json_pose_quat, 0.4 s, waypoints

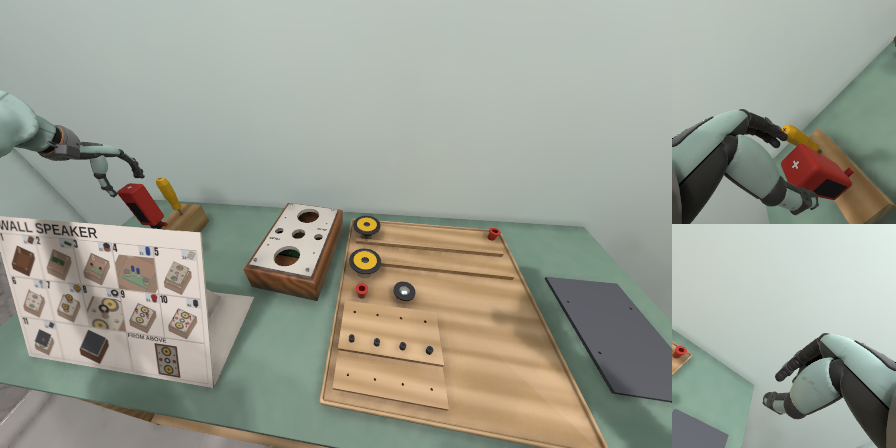R 519 -473 316, 34 -6 -94, 92 -18 34, 9, tips 13 24 104, 13 55 106, 5 37 62. L 604 582 240, 0 0 -100, -100 -2 0, 66, tips 13 0 104, 18 -78 106, 3 -79 105. Base. Head 9 29. Camera 206 14 522, 73 13 -67, 15 -99 -4
{"right": {"position": [0.519, -0.473, 0.316], "rotation": [0.133, 0.761, 0.625, 0.111], "gripper": 0.009, "thumb": [0.013, 0.024, 0.104], "index": [0.013, 0.055, 0.106], "middle": [0.005, 0.037, 0.062]}, "left": {"position": [0.604, 0.582, 0.240], "rotation": [0.001, -0.714, 0.700, 0.000], "gripper": 0.066, "thumb": [0.013, 0.000, 0.104], "index": [0.018, -0.078, 0.106], "middle": [0.003, -0.079, 0.105]}, "base": [0.000, 0.000, 0.000], "head": [0.152, 0.500]}

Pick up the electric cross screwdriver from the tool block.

{"right": {"thumb": [0.012, 0.023, 0.105]}, "left": {"position": [0.605, 0.581, 0.172], "rotation": [0.000, -0.715, 0.699, -0.001], "index": [0.018, -0.079, 0.106]}}
